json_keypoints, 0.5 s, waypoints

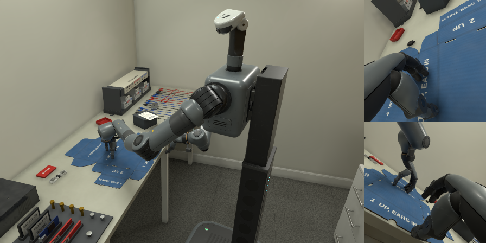R 397 4 78, 61 8 -79, 78 10 62, 62, tips 17 7 124, 27 86 125, 6 86 125, -16 87 121. L 651 104 19, 1 0 -100, -62 78 0, 63, tips 15 -8 124, 27 -88 125, 6 -87 124, -16 -86 121. Base. Camera -250 1109 865, 39 -81 -45, -90 -44 2
{"right": {"points": [324.0, -6.2, 172.6, 365.4, -0.4, 52.9, 429.4, 8.0, 103.5], "thumb": [16.6, 7.4, 123.8], "index": [27.1, 85.7, 124.9], "middle": [5.6, 86.2, 124.6], "ring": [-16.1, 86.6, 121.1]}, "left": {"points": [650.0, 103.2, 138.7, 625.2, 136.0, 18.6, 676.5, 71.4, 18.7], "thumb": [15.3, -8.5, 123.6], "index": [27.3, -87.8, 124.7], "middle": [5.6, -87.1, 124.2], "ring": [-16.1, -86.5, 121.1]}, "base": [0.0, 0.0, 0.000]}

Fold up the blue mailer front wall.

{"right": {"points": [324.8, -5.9, 172.7, 366.0, -0.2, 52.9, 430.1, 8.3, 103.4], "thumb": [17.2, 6.9, 123.9], "index": [27.2, 85.9, 124.9], "middle": [5.6, 86.7, 124.6], "ring": [-16.4, 86.6, 121.1]}, "left": {"points": [639.5, 104.6, 129.5, 612.6, 138.3, 10.2, 663.5, 73.9, 8.9], "thumb": [18.2, -6.7, 123.6], "index": [27.3, -84.8, 124.7], "middle": [5.6, -85.4, 124.6], "ring": [-16.4, -85.7, 121.1]}, "base": [-0.2, 0.0, 0.000]}
